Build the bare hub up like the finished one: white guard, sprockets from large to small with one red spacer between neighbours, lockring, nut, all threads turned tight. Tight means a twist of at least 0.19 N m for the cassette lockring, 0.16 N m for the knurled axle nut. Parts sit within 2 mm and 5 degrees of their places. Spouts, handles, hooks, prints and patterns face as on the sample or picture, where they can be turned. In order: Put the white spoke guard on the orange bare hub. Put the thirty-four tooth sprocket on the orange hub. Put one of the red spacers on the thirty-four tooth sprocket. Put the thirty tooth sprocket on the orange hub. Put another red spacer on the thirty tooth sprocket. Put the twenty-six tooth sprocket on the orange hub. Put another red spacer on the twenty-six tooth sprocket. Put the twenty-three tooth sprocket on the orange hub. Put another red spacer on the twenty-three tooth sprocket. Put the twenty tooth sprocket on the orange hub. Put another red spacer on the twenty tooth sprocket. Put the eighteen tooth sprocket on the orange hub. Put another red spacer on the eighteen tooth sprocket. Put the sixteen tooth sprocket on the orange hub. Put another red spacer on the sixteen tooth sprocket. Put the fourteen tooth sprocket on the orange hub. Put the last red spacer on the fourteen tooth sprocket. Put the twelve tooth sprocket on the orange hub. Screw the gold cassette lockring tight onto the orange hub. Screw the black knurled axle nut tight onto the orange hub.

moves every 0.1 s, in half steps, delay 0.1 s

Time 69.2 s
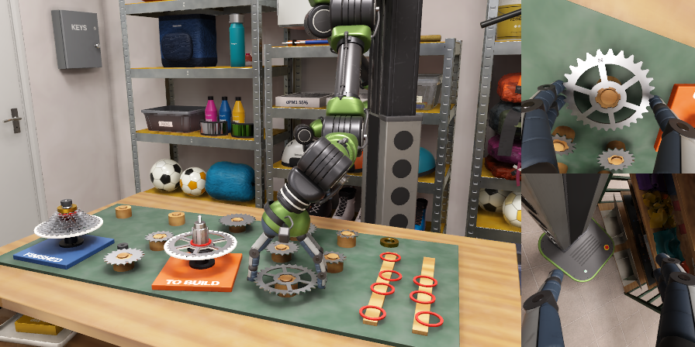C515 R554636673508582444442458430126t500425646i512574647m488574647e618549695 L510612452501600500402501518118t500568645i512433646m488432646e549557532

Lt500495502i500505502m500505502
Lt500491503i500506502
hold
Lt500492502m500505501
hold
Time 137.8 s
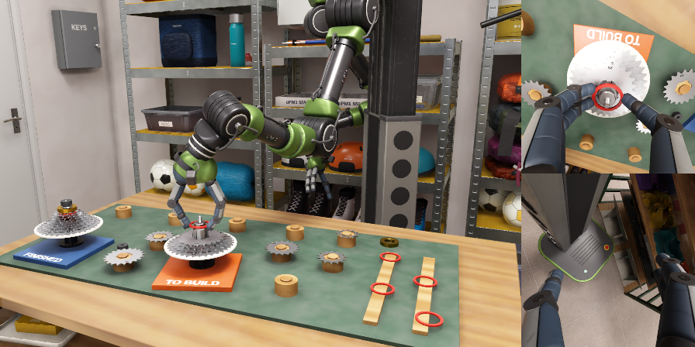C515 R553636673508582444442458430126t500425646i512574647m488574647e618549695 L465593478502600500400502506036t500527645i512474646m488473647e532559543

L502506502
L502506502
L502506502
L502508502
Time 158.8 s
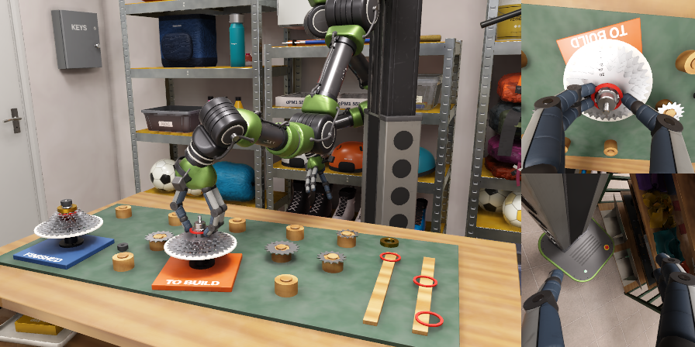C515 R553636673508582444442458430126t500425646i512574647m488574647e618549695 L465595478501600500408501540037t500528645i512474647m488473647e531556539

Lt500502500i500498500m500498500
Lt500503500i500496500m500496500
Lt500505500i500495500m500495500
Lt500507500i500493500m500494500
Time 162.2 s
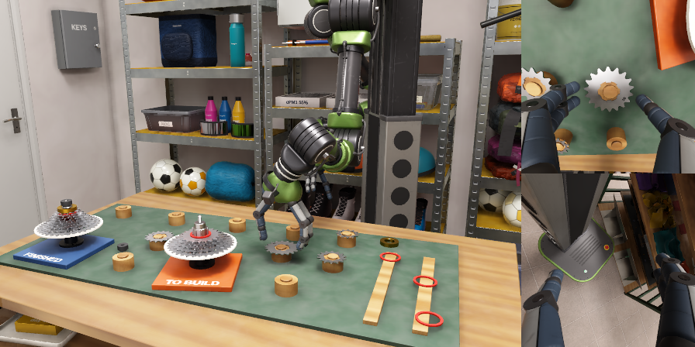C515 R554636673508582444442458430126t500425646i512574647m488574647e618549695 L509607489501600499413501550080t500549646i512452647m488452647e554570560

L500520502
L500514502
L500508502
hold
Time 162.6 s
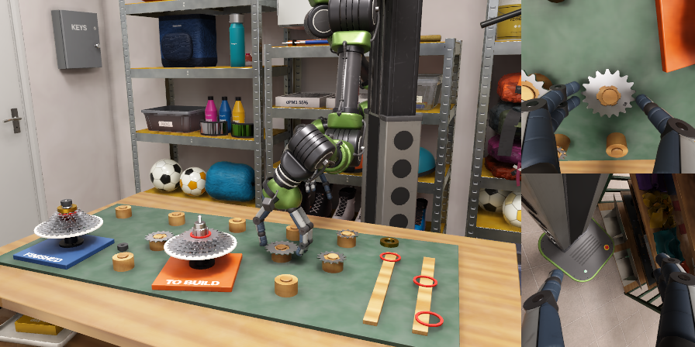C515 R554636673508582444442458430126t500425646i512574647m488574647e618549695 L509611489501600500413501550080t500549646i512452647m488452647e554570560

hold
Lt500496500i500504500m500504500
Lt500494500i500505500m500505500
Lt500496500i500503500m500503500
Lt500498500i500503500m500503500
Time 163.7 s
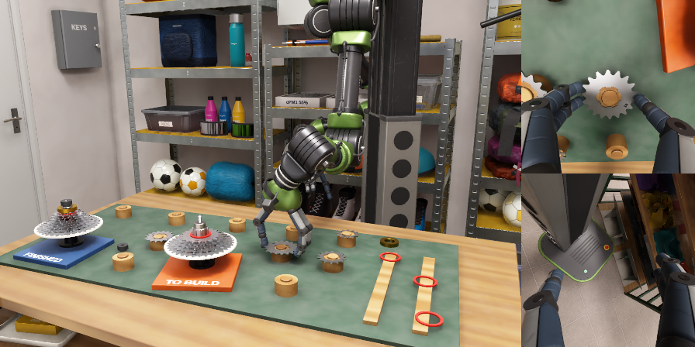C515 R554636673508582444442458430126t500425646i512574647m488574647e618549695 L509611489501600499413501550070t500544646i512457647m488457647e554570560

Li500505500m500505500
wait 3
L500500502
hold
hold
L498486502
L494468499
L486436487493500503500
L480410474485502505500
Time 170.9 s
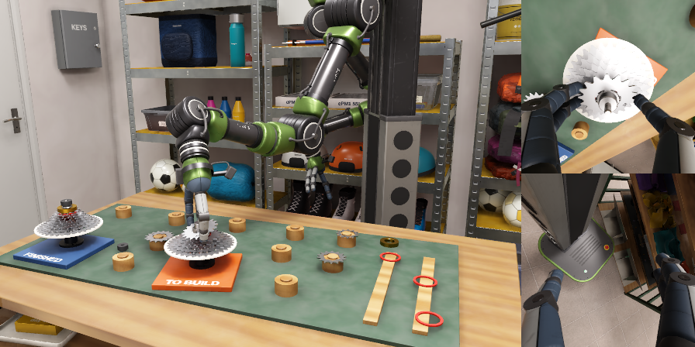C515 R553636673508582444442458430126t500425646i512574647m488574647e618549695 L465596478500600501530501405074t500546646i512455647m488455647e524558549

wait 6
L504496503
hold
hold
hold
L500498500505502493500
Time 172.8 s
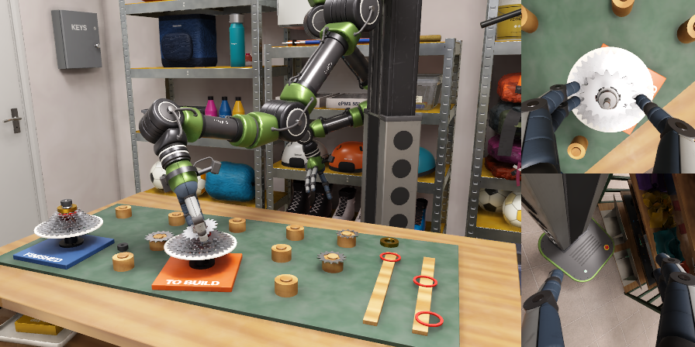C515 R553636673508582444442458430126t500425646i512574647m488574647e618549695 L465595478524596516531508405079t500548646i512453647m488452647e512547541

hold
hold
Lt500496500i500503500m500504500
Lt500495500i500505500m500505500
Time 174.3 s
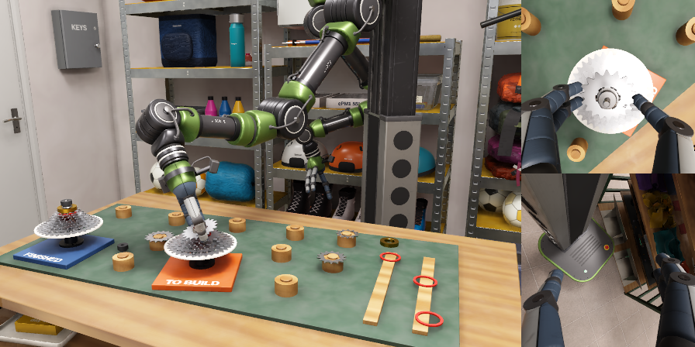C515 R553636673508582444442458430126t500425646i512574647m488574647e618549695 L465595478525595516531508405069t500544646i512457647m488457647e512546541

Lt500495499
hold
L504496503497500504500
L504494503495500507500
L506494503491500515500
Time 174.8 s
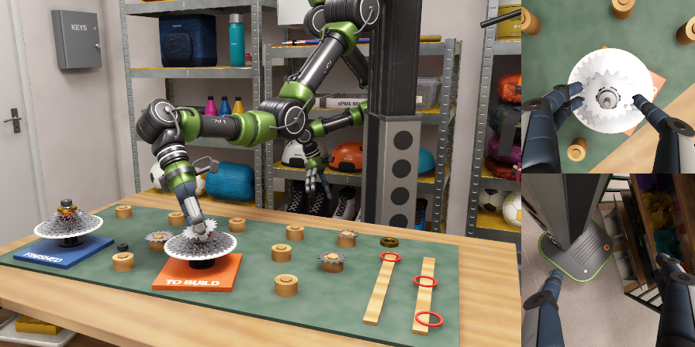C515 R553636673508582444442458430126t500425646i512574647m488574647e618549695 L465595478523596515531507405069t500544645i512457647m488457647e513547541

L506492503488500520500
L506492503487500524500
L505490505487500524500
L505492505488500522500
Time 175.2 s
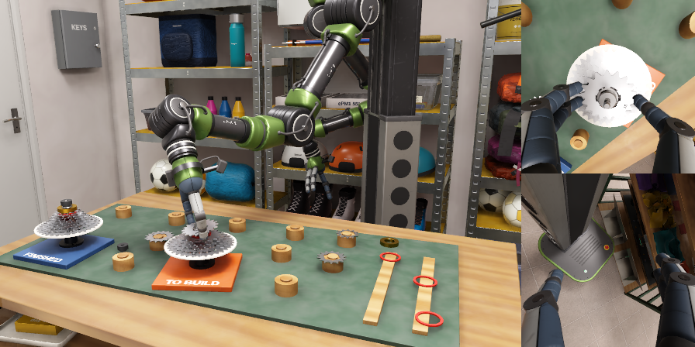C515 R553636673508582444442458430126t500425646i512574647m488574647e618549695 L465594478510599508530505405069t500544645i512457647m488457647e519554545

L505492505488500520500
L504494503491502517500
L504494503494502511500
hold
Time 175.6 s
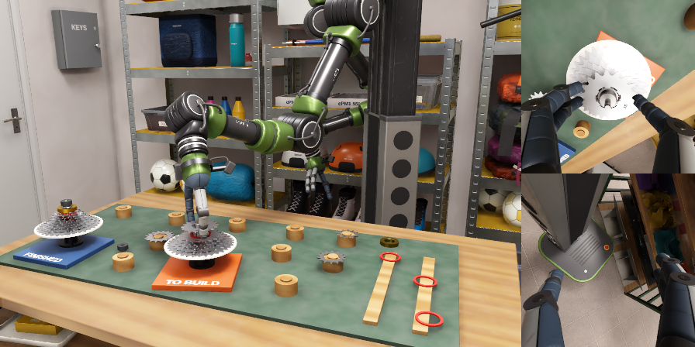C515 R553636673508582444442458430126t500425646i512574647m488574647e618549695 L465593478500600502529502404069t500544645i512457647m488457647e524558549

L502496502
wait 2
L502500502
L502502502
L502504502
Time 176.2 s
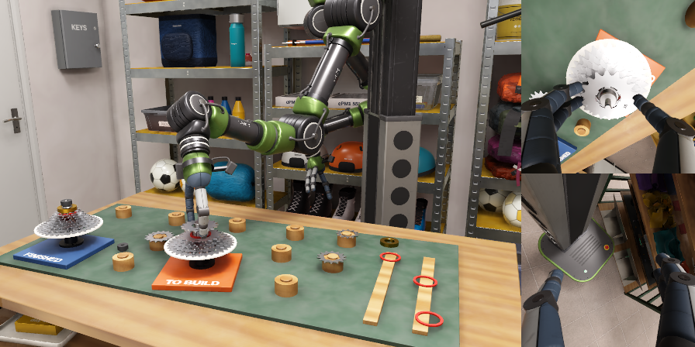C515 R553636673508582444442458430126t500425646i512574647m488574647e618549695 L465594478499600502529502404069t500544645i512457647m488457647e524558549

L502504502
L502506502
L504506503
L504506503
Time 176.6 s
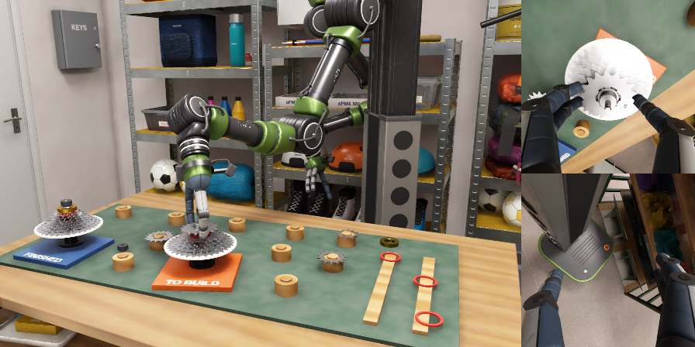C515 R553636673508582444442458430126t500425646i512574647m488574647e618549695 L465595478499600502529502404069t500544645i512457647m488457647e524558549

L502506502
L502504500
Lt500496500i500504500m500504500
Lt500499500i500501500m500501500
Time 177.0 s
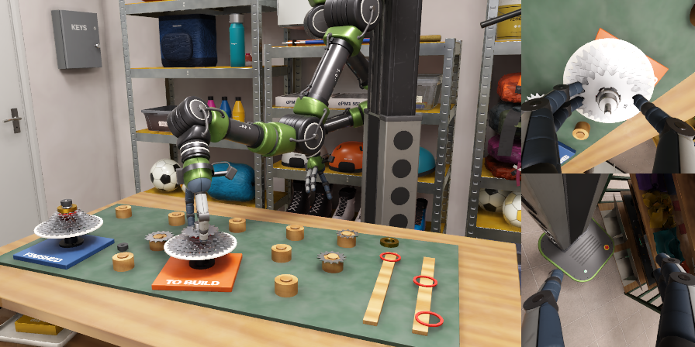C515 R553636673508582444442458430126t500425646i512574647m488574647e618549695 L465596478499600502529502404070t500544645i512457647m488457647e524558549

L502498502t500501500i500499500m500499500
Lt500502500i500498500m500498500
Lt500503500i500496500m500496500
Lt500504500i500496500m500496500
hold
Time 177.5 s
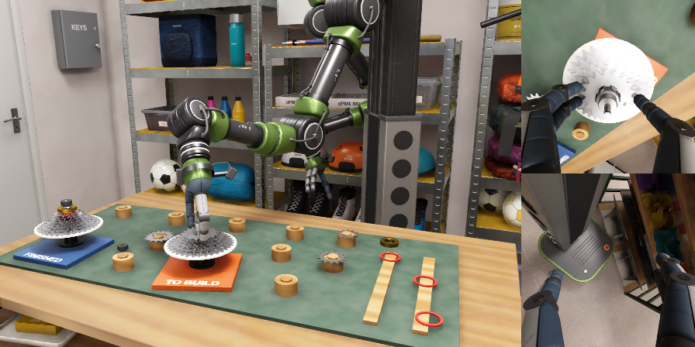C515 R553636673508582444442458430126t500425646i512574647m488574647e618549695 L465596478499600502529502404077t500547645i512453647m488453647e524558549

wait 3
L502464502
L508430499500498500500
L531410485500492500500
L563416467500484500500t500495500i500504500m500504500
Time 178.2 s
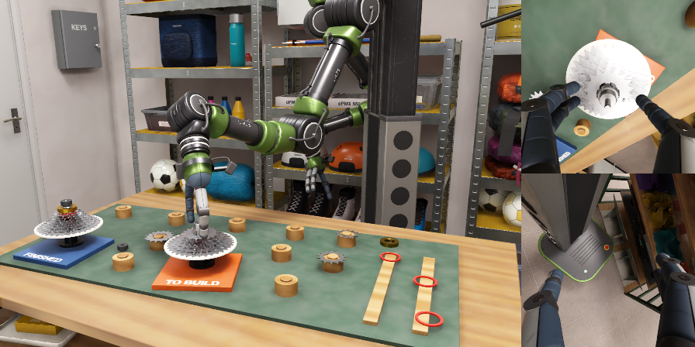C515 R553636673508582444442458430126t500425646i512574647m488574647e618549695 L466589478499600501529502404079t500549645i512452647m488452647e523557548

L593438450500478500500t500487500i500511500m500511500
L610462441500474500500i500511500m500512500
L619484438500472500500t500499500i500501500m500501500
L621494437500470500500t500495500i500504500m500504500
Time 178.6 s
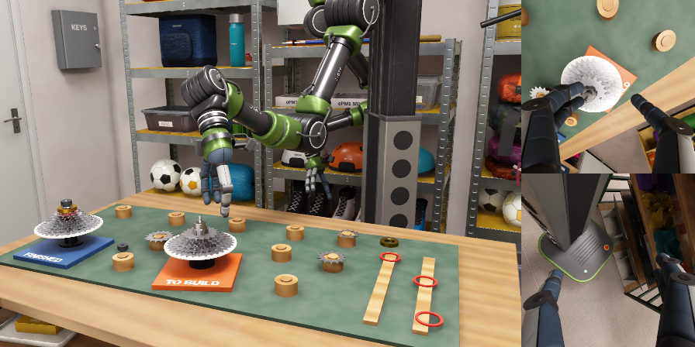C515 R553636673508582444442458430126t500425646i512574647m488574647e618549695 L482579469499600501542502409059t500538645i512461647m488462647e529557543

L621498437500470500500t500498500i500504500m500504500
L621498437500470498500i500503500m500503500
L621498437500470498500t500494499i500505499m500505499
L621496437498470498500t500499500i500501500m500501500
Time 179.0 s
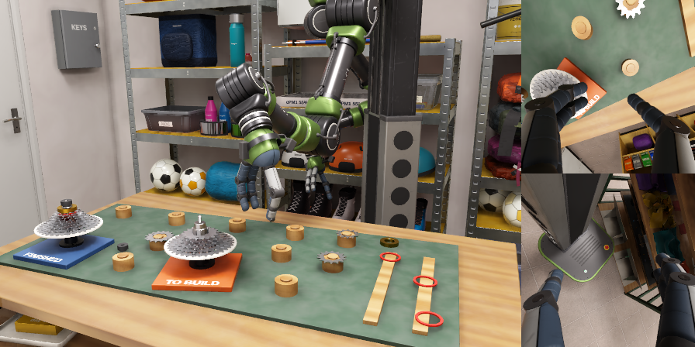C515 R554636673508582444442458430126t500425646i512574647m488574647e618549695 L503579457499600502558502418056t500536645i512463647m488464647e536557537

L621498437498470500500t500495499i500504499m500504499
L621500437498470500500t500502500i500501500m500500501
L619504436500472500500m500500501
L619510436500472498500t500503501i500499500m500499500
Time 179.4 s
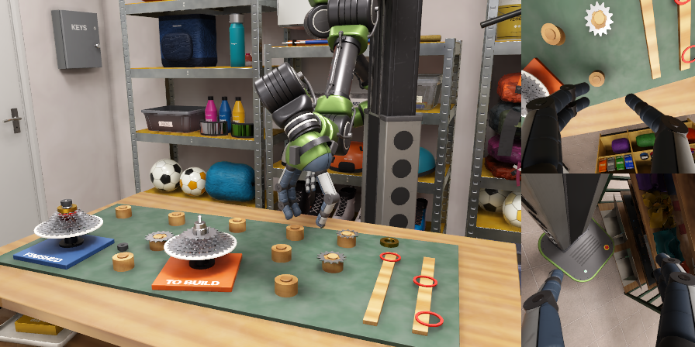C515 R554636673508582444442458430126t500425646i512574647m488574647e618549695 L524579446498600501572502430050t500533645i512466646m488466647e543555531

L619516436498472498500
L617524438498470498500
L615534440498472500500
L610546441500472500500
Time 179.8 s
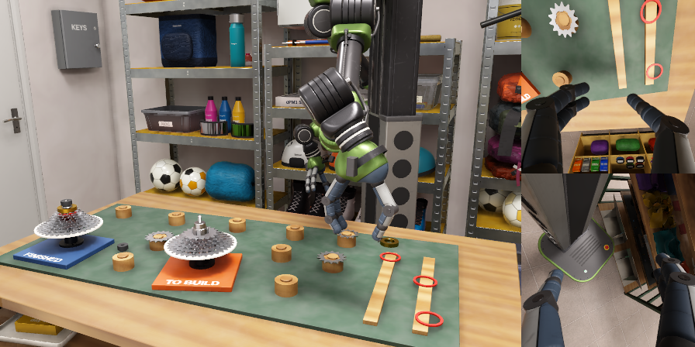C515 R554636673508582444442458430126t500425646i512574647m488574647e618549695 L545583434499600501583502444053t500536646i512465646m488466646e550551523

L603562446498474500500
L592578452498478500500
L572596464498482500500
L552602473498488500500
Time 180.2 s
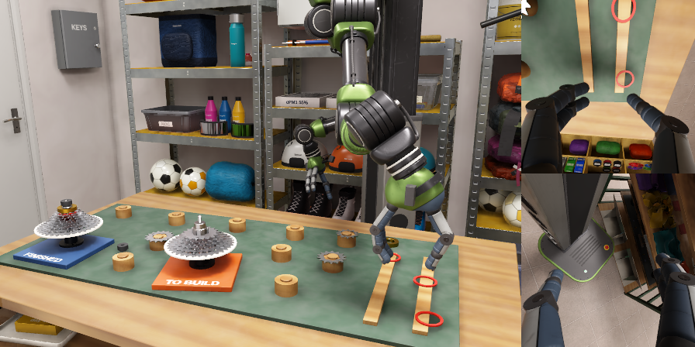C515 R554636673508582444442458430126t500425646i512574647m488574647e618549695 L563595425498600501590502457053t500536646i512465646m488466646e557546517

L529590485498492500500
L513566494
L504536501
hold
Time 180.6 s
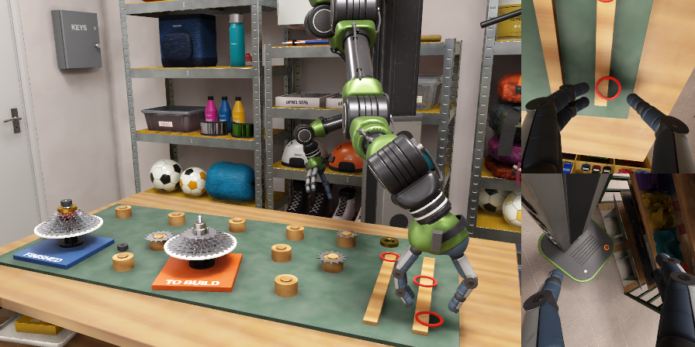C515 R554636673508582444442458430126t500425646i512574647m488574647e618549694 L568610422498600501592502461053t500536646i512465646m488466646e558543514

hold
hold
hold
hold
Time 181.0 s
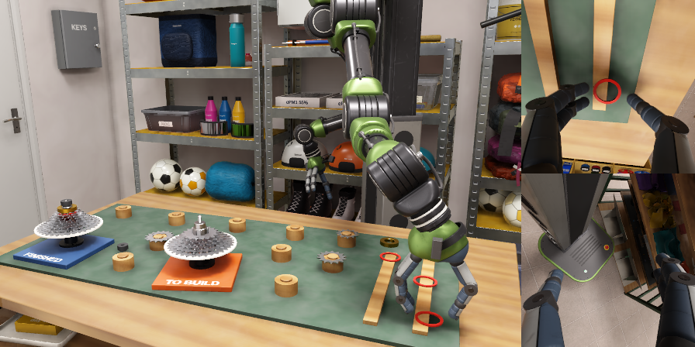C515 R554636673508582444442458430126t500425646i512574647m488574647e618549695 L568611422498600500592502461053t500536646i512465646m488466646e558544514

hold
L498498502
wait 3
L500506502t500497500i500503500m500502500
L500514502t500496499i500502500
L500520502t500498500i500502500
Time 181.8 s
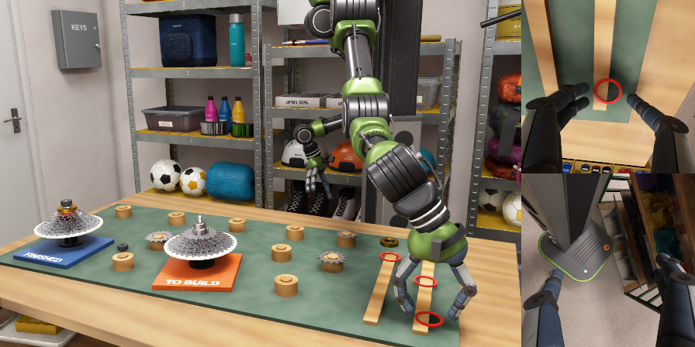C515 R554636673508582444442458430126t500425646i512574647m488574647e618549695 L568612422498600500592502461050t500534646i512467646m488466646e558543514

L501520504t500497500i500502500m500503500
L502514502t500500501i500501500m500501500
L502508502
L500502502t500501500
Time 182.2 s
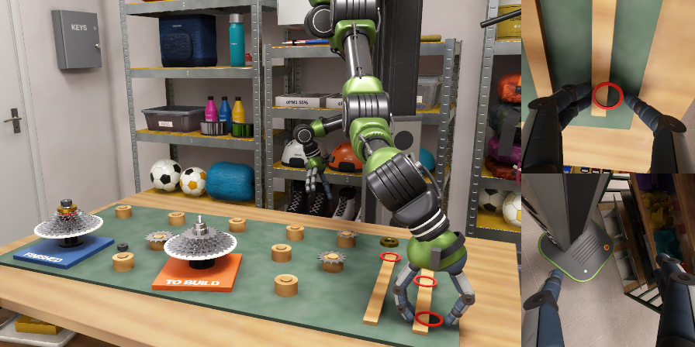C515 R554636673508582444442458430126t500425646i512574647m488574647e618549695 L568615422498600500592502461047t500532646i512468646m488468647e558543513

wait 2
Lt500495500i500504500m500504500
Li500505500m500505500
hold
Lt500494500i500499500m500499500
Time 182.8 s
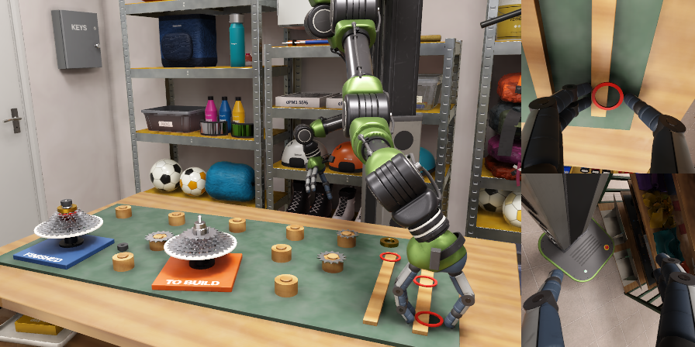C515 R554636673508582444442458430126t500425646i512574647m488574647e618549695 L568615422499600500592501461044t500530646i512469647m488469647e558542513

Lt500494500i500499500m500499500
Lt500497499i500503499m500503499
Lt500496498i500506499m500506499
hold
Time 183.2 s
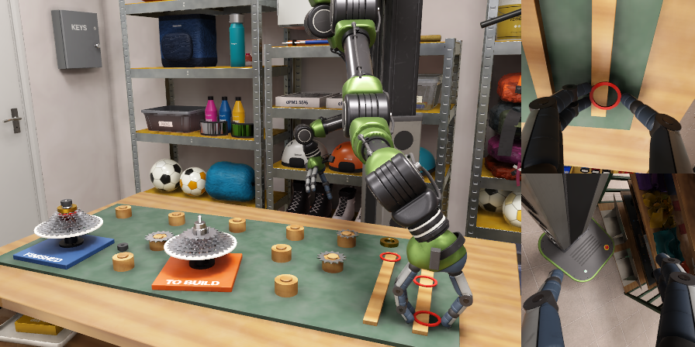C515 R554636673508582444442458430126t500425646i512574647m488574647e618549695 L568615422499600500592501461040t500526645i512469647m488469647e558542513

Lt500496499i500506499m500506499
hold
hold
L500466502
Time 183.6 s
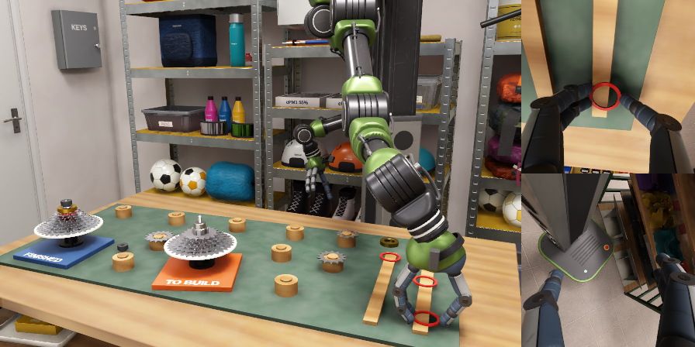C515 R554636673508582444442458430126t500425646i512574647m488574647e618549695 L568615422498600500592502461037t500525645i512471646m488471646e558542513

L494432499498498502500
L472404495492490509500
L445398490485480518500i500503500
L418408481478472529500
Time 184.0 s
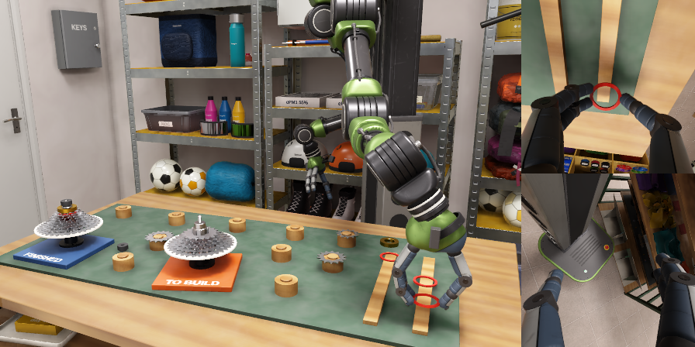C515 R554636673508582444442458430126t500425646i512574647m488574647e618549695 L564602420494600496594504466037t500525645i512472646m488471646e557545515

L398422477475464536500
L389438474474458542500
L383446474474454544500t500498500i500502500m500503500
L380454476475450548500
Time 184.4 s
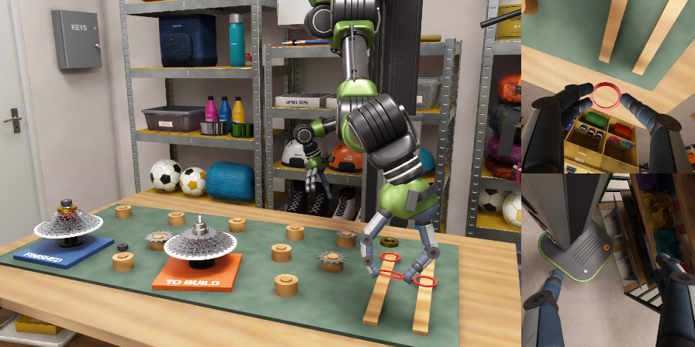C515 R554636673508582444442458430126t500425646i512574647m488574647e618549695 L545590415475594476597523487037t500525645i512471647m488471646e554545516

L382456480477446549500
L385460485480444551500
L390462490485442550500
L399468494491442551500
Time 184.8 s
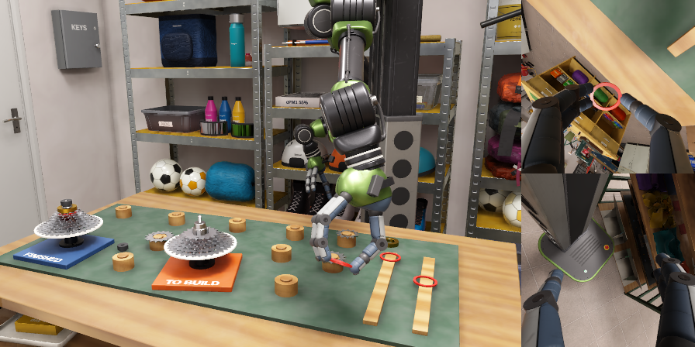C515 R554636673508582444442458430126t500425646i512574647m488574647e618549695 L524583411461579453585550514037t500526645i512472647m488471647e549546518

L405472499495440550500
L414476505499440549500
L419480512504440547500
L425486521508440544500
